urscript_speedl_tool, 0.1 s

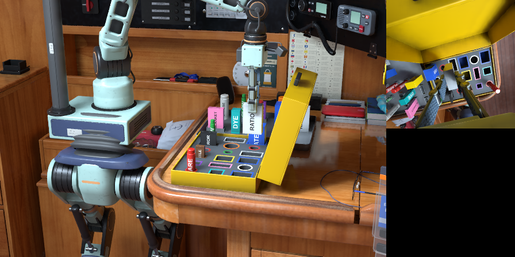R 171 524 1665, 0 100 1, -26 1 -96, 26. Base. Camera 720, 0 34 94, 100 1 0

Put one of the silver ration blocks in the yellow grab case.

speedl(in_tool([-0.001, 0.025, 0.113, 0.00, 0.00, 0.00]), a=5)
rq_move(217)
set_base([0.000, 0.000, 0.00])
